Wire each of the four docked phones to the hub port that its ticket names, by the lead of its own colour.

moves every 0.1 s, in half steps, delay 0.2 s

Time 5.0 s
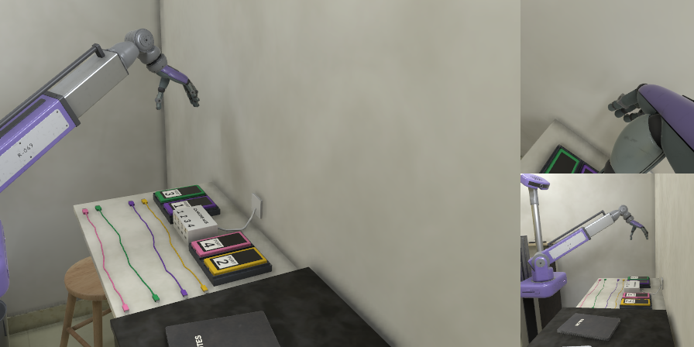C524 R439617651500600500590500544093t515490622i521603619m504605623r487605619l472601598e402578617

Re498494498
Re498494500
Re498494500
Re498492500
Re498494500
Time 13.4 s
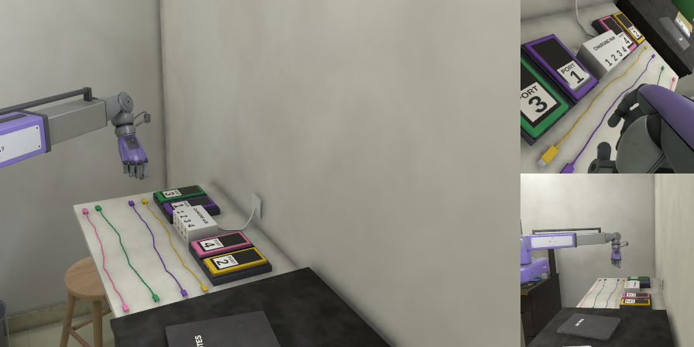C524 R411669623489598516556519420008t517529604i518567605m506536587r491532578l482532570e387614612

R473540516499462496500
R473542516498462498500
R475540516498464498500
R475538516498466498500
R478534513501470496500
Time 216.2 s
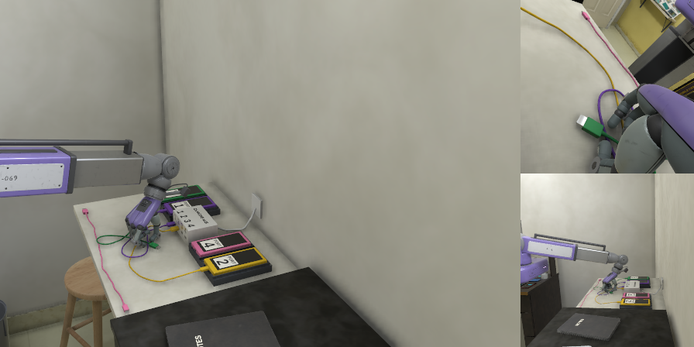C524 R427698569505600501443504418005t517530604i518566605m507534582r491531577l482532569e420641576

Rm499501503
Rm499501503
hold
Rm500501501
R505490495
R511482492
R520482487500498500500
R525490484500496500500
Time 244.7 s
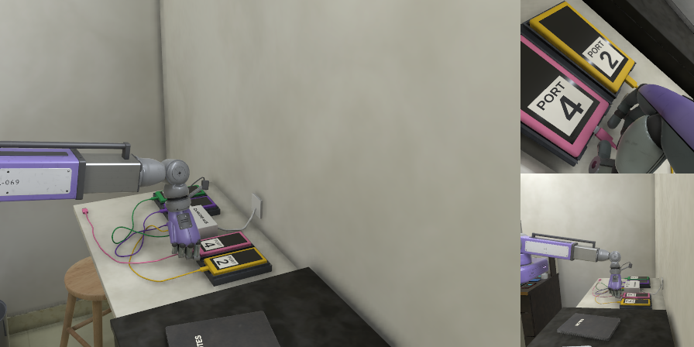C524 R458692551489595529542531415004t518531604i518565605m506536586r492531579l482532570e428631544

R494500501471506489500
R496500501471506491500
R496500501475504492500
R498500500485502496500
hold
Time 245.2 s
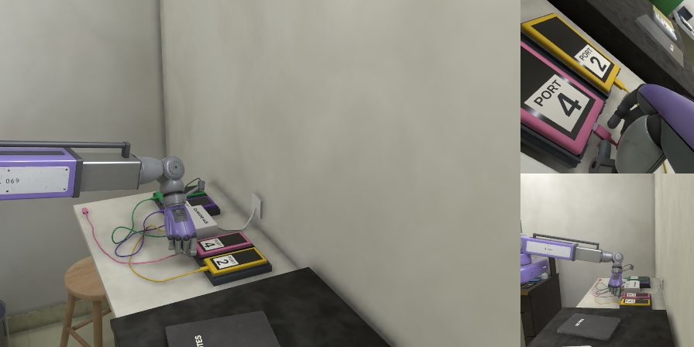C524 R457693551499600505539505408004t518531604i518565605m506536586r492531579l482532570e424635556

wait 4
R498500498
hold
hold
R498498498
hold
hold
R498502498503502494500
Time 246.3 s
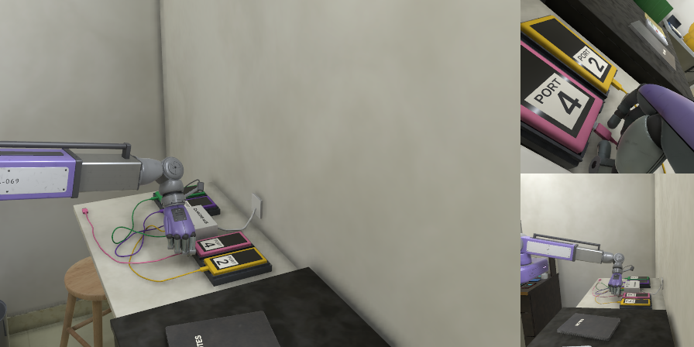C524 R457693550500600500539500408004t518531604i518565605m506536586r492531579l482532570e424637559

R498506500504502490500t500502500i500499500
R498506500504502490500t500505500i501496500
hold
R500498498i501495500
Rt500502500i501495499
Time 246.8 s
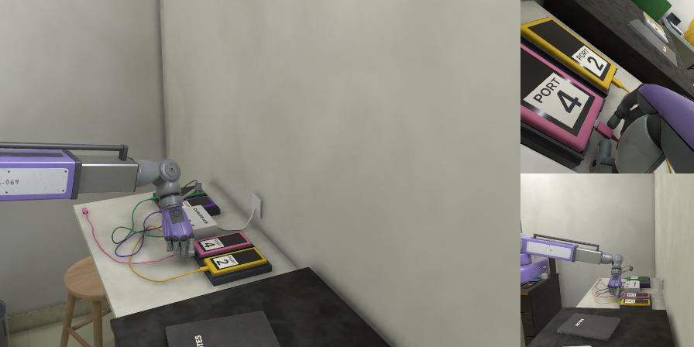C524 R457694551505600502537500407001t518534604i518563605m506536586r492531579l482532570e422638559

Ri501495499
Rt501505496i501492495m500500499r500500498l500500499
Rt502514490i503485489m500498496r500499496l501499497
R500498498500498502500t503521484i504480483l502499496
R503498496497490506500t502520486i504482485m500498496r500499496l502499496
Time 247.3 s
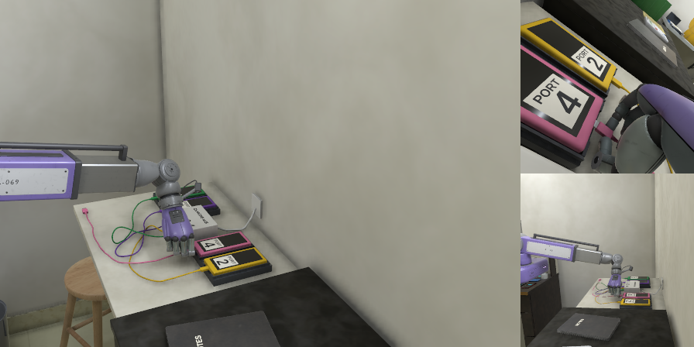C524 R457694551505600502537500407000t518536604i519558604m506536586r492531578l482532570e422638559

R503496494496482510500t503522486i505480484m500498496r500499496l502500496
R505496497497486508500t503521487m500499496r500499496l501499496
R506498501499498504500m501499496r500499496l501499496
R506500503500504500500m501499496r500499496l500499496
R506500503500506500500m500499496r500499496
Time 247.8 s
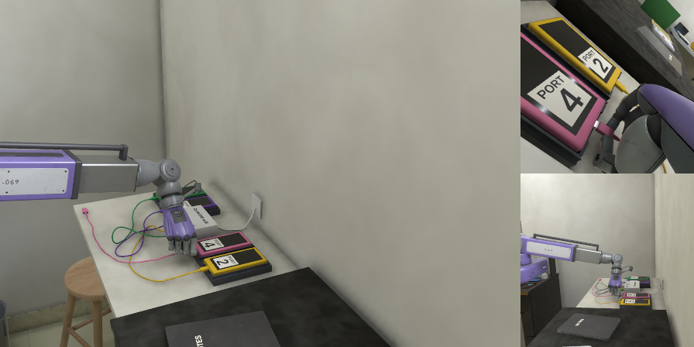C524 R457694550500600500545500411000t518538603i519558603m506533580r492530572l484530563e422638558

R508500503500506500500m500499496r500499496
R508500503500506500500m500499496r500499496l500501498
R507500505500506500500
R507500505500506500500m500500497r500500496
R509500506500506500500
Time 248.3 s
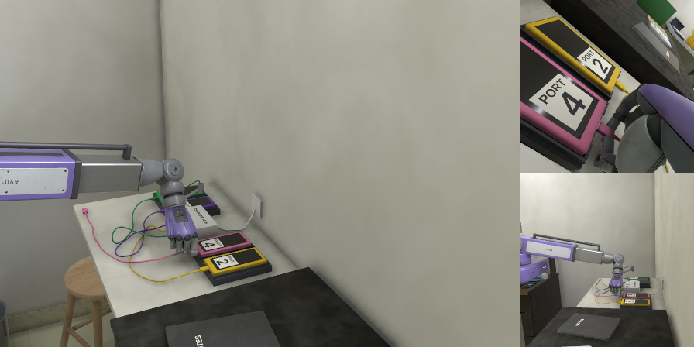C524 R458694551500600500540500408000t517538603i519558604m507532574r492528568l483530558e424638559

R510500504500504502500
Ri505479483m500501498r500500497l501500500
R508498503500502500500
hold
hold
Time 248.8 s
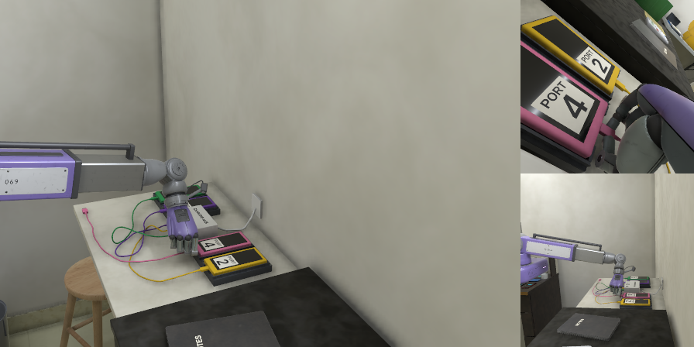C524 R459694551500600500537500407000t516538603i519558604m507532571r492528565l483531557e426638560

R502500502t505516490i504483488
R496500499t501506497i501494496r500500499
Rt500499500i500501500r500500501
Rr500500501
Rt500499500r500500499
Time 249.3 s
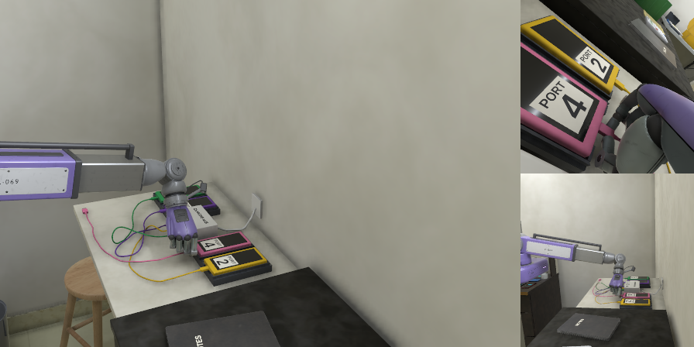C524 R459694551500600501536500407000t516538603i519559604m507533570r492528565l483531557e426638560

R498496498t500499500i500499500r500500499
R495478495t500496501i500501500
R488458496500498500500t500492500i499505500m500500505r500500503l500500502
R477446504500492500500t501493500i499506499m499501511r499500503l499500508
R463446516502484500500t502499500i500501500m499501511r499502507l499500507
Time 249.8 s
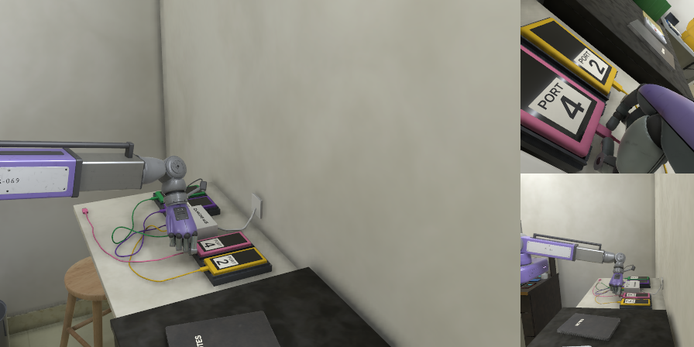C524 R458691551500600500536500407000t516535604i518562605m507533570r493528565l484531557e425637560

R446456532504474503500t502499500i500501500m499502509r499502506l499502510
R434468546504466503500t501499500i500501500m500503506r500501505
R427476553504460503500m500503505r500501503
R425478553506460503500m500501503r500501503l500501503
R427480553505460505500m500501502
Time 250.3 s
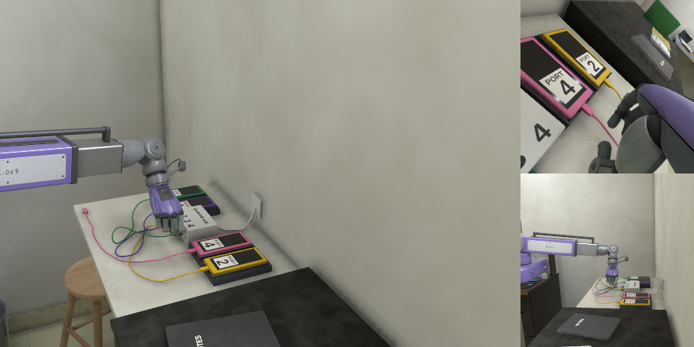C524 R446681559499600502554502416006t517529604i518566605m506535584r492530575l482532568e412627561

R427482553503460505500r499501502
R427488553503460505500l500500501
R425492553503460505500m500500501
R425494551503458505500l501500501
R425496551504458503500
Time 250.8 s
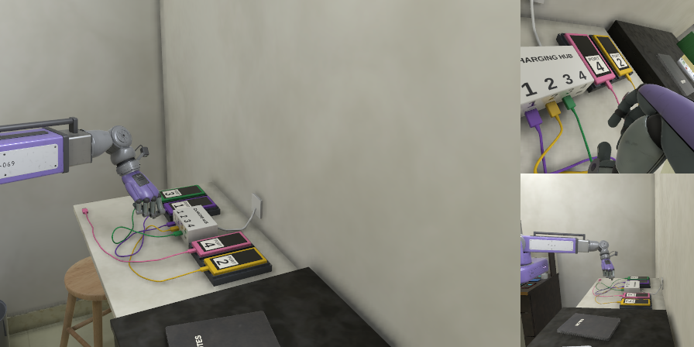C524 R429677572495600503578506438008t517529604i518567605m506536586r491531578l482532570e391622565

R427500549504460503500
R425504549503460505500
R425504549501460504500
R425502551501460504500
R427504551501460504500
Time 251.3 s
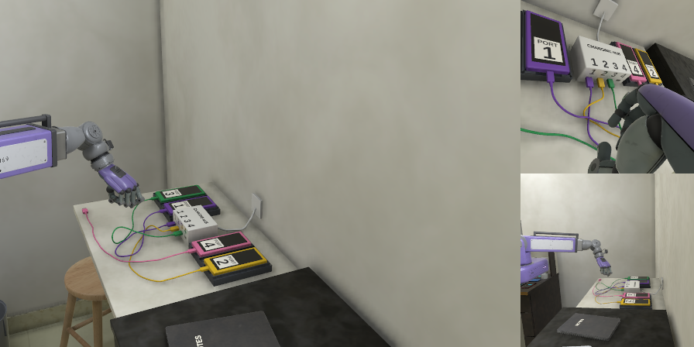C524 R407677586491600502596509473008t517529604i518567605m506536587r491531578l482532570e374621567

R429506550501460504500
R429510550501460504500
R432514548501460504500
R434520546501460504500
R438524545502460502500
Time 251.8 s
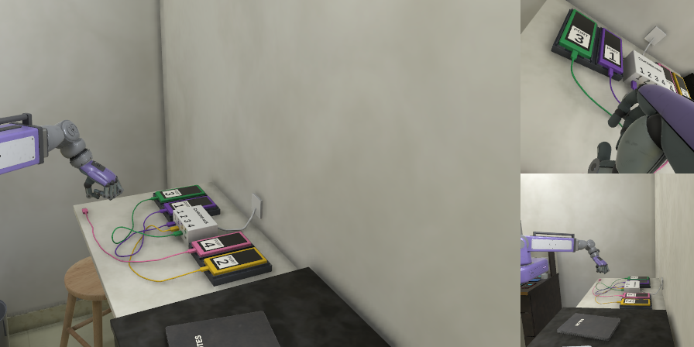C524 R388679600489599498599512509008t517529604i518567605m506536587r491531578l482532570e359622570

R445530542502462502500
R450534537499464504500
R461528528499470504500
R475518520502480502500
R486510510502490500500
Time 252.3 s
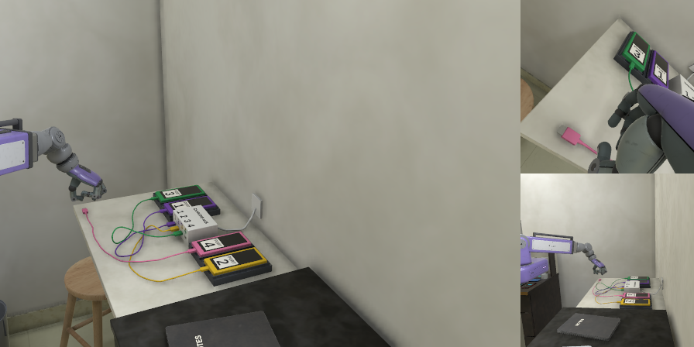C524 R373686610488599493590514541008t517529604i518567605m506536587r491531578l482532570e350627574

hold
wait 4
R502498498
hold
hold
hold
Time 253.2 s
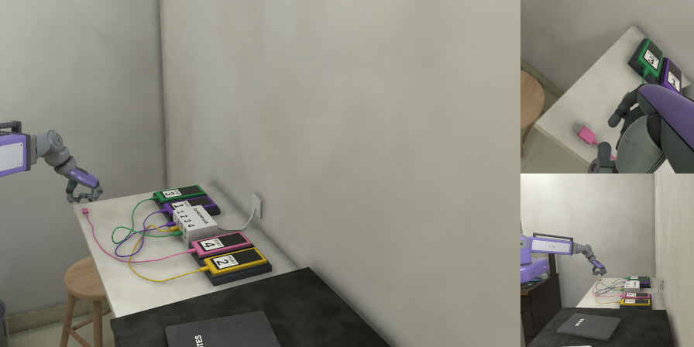C524 R371688612488599493587514547008t517529604i518567605m506536587r491531578l482532570e348629575

R498514502
R497532504500498502500
R497542504
R498540500500500500500
R498530500
R500520498
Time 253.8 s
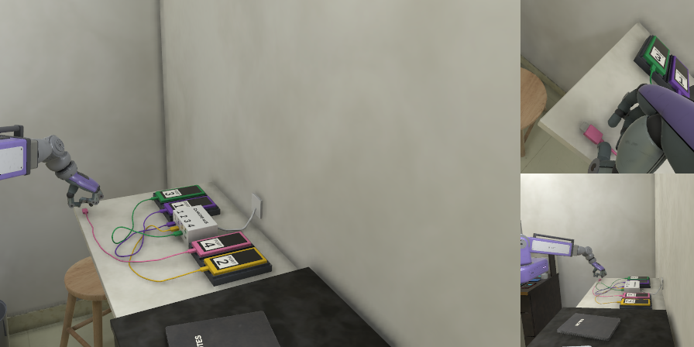C524 R371693613487599493587515547008t517529604i518567605m506536587r491531578l482532570e349633576

R500514498
R500516498
R498520498i499501502
R498522498t500501500
R496522497t500505500i499500504
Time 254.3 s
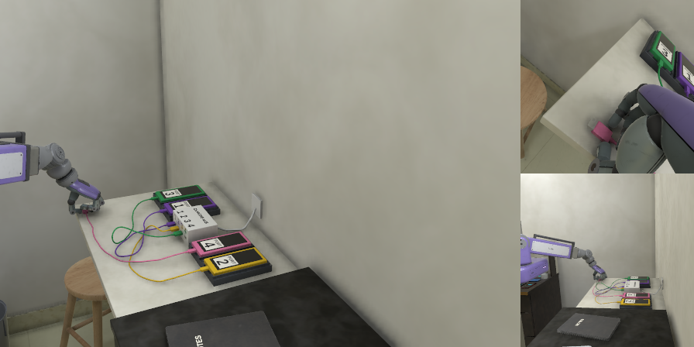C524 R371698613488599494587513547007t517529604i518565602m506536587r491531578l482532570e348638577

Ri499501505
Ri499501505
Rt500504501i499500505
hold
Rt501502500i499502505m500500499r500500499l501500500
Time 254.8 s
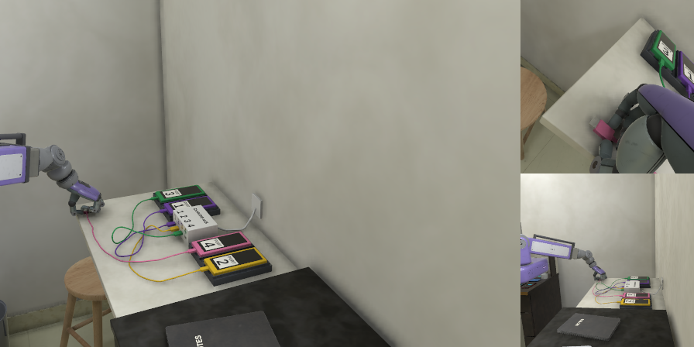C524 R371699614488599494587513547002t517532603i519562599m506536587r491531578l482532570e348639577

Rt502506498i500499503m500498496r501499496l501499497
Rt502509496i500495501l502499496
Rm500498496r500499496
Rt502510496i501494501m500498496r500499496l502500496
R498518498m500498496r500499496l501499496
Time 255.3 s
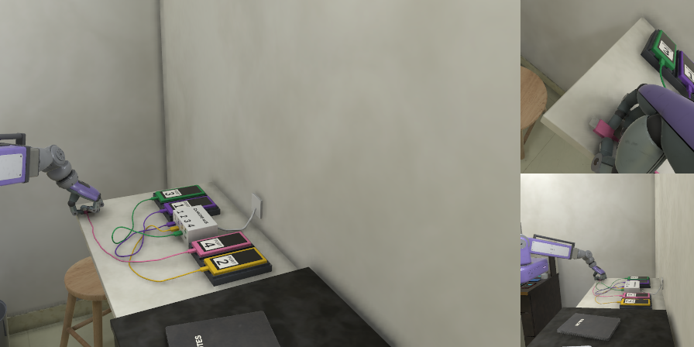C524 R371699613488599494587513547000t517535602i519560599m506535584r492531576l482531568e348639577

Rm500499496r500499496l501499496
R498520498t501509496m500499496r500499496l501499496
Rm500499496r500499496l501500497
Rm500499496r500499496l501500497
Rm500499496r500499496
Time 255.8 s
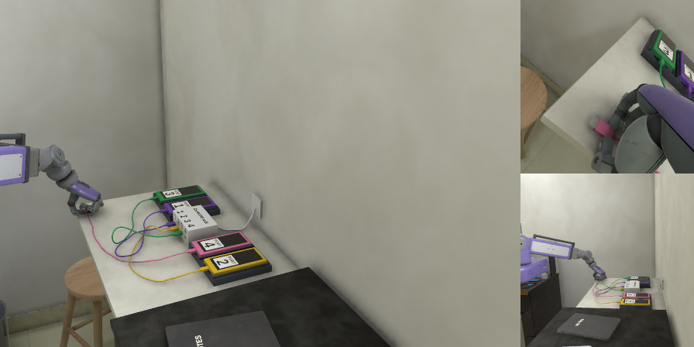C524 R371699613488599494587513547000t518535602i520561599m507533578r492529570l484530561e348639577

hold
Rm500500497r500500496l500501499
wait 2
R498506498t501511495i500491499m500501498r500500497l500501500
R498492498
R500478498i501491498
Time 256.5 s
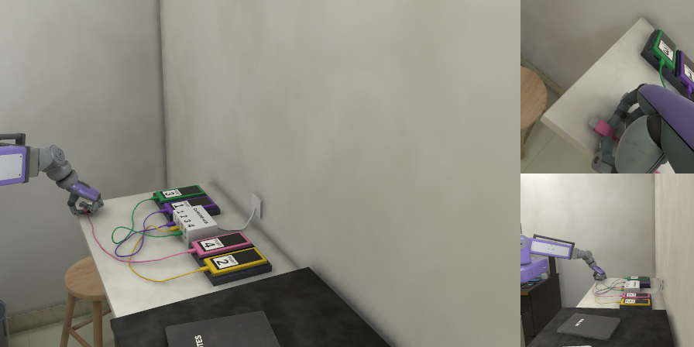C524 R371699613488599494587513547000t518536602i520561600m507532572r492528565l483531557e348639577

R503466496t502512493i502490496
R511456494500502500500
R520452491500506500500
R532458479500514500500
R540466466500524500500
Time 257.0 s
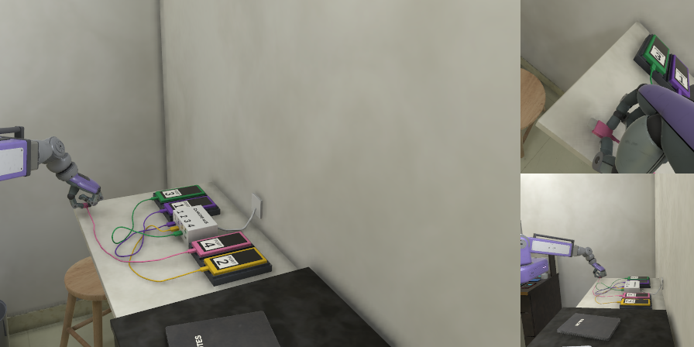C524 R372692613488599493588514546000t517535604i519561602m507533570r492528564l483531557e349634576

R546474455500534500500
R551476447500540500500
R551480443500540500500
R553482446500540500500
R557484448500540500500
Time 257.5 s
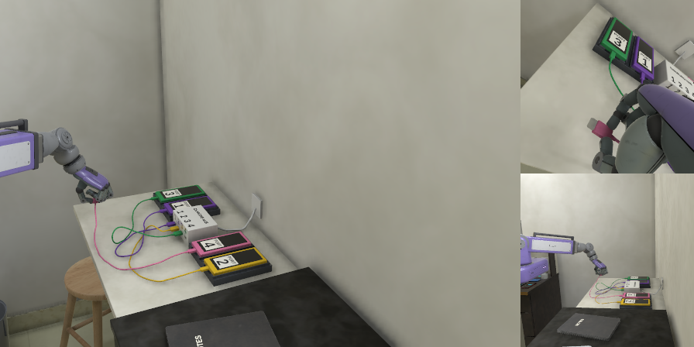C524 R383684603486599497596514522000t517535604i520561602m507533570r492528564l483531557e355627572

R558486451500540500500
R558490451500540498500
R557492448500540498500
R555494446500540498500
R551494443500540500500
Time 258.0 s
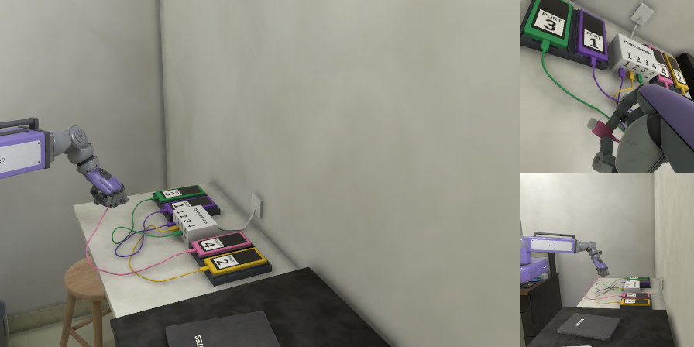C524 R397681590486599503598515487000t517535604i520561602m507533570r492528564l483531557e365623567

R548496443500540500500
R544498442500540498500
R540500439500540498500
R535502443500536498500
R522502463500524498500t502511493i501489494
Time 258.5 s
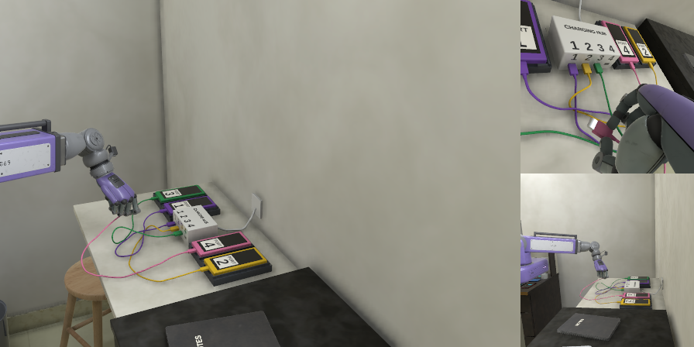C524 R410680577488599509588515454000t517535604i520561602m507533570r492528564l483531557e375623561

R508500485
hold
hold
hold
R512502498498506502500
R529504498498514502500
